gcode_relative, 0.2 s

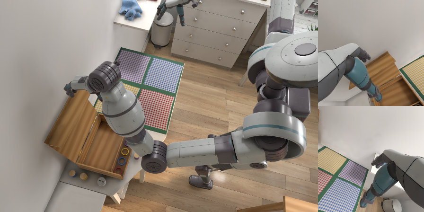R 603 -399 481, 0 0 -100, 100 0 0, 119, tips 21 -14 152, 30 130 154, 6 130 155. L 806 226 494, 0 0 -100, -100 0 0, 119, tips 21 13 152, 30 -130 154, 6 -130 154. Base. Camera 438 636 1328, 7 -49 -87, -95 -29 9

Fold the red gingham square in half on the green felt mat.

M100 (base) -1.1 -26.8 0.0
